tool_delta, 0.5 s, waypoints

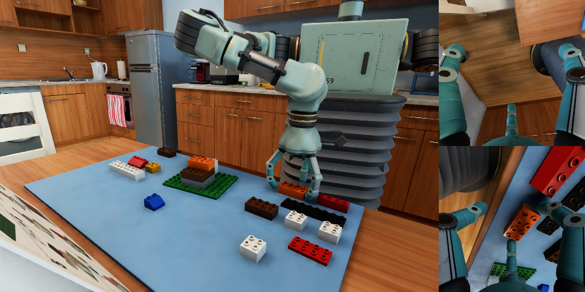R 188 272 537, 0 100 0, -63 0 -77, 83, tips 0 -50 146, 43 25 146, -43 25 146. L 527 41 288, 0 100 0, -94 0 34, 142, tips 0 82 147, 71 -41 147, -71 -41 147. Base. Camera 1050, 0 31 95, 100 0 0

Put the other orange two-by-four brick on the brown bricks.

R500500500500500500474t500521500i495497500m504498500 L500500500500500500500 B500500501
